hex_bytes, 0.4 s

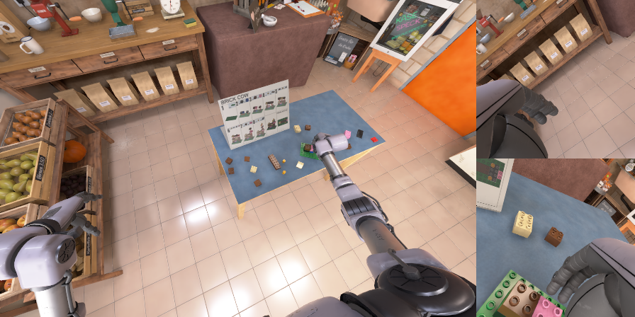R 449 787 498, -2 100 0, 26 0 97, 40, tips 15 19 124, 23 73 126, 5 73 125, -12 42 58, -28 39 53. L -457 535 80, 0 100 0, 39 0 -92, 96, tips 15 12 123, 26 -105 124, 5 -106 125, -16 -106 122, -40 -102 103. Base. Head -23 62. Camera 842, 0 88 47, 100 0 0

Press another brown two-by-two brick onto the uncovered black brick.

9DF7306C77FE7FD7588FF7FF8108008008008008008008008037F18398057EF839800800800800800800000800800800800800800800800800800800800800800800800800800800800
